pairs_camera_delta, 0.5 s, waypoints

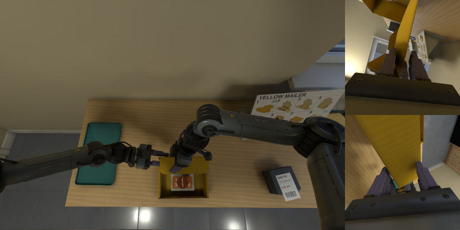R 6 197 671, -35 61 71, -3 75 -66, 57. L -31 196 713, 92 21 32, 3 -87 50, 31. Base. Head 0 69. Camera 1763, 0 -36 -93

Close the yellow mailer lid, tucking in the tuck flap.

R: position x=+0 y=+0 z=+1 rotation rx=+0.1 ry=-0.1 rz=-0.1 grip=-1 | L: position x=-60 y=-20 z=+11 rotation rx=-1.5 ry=-0.9 rz=+2.1 grip=-27 | base forward=+0 left=+0 turn_left=+0.0 | head pan=+0.1 tilt=+0.0
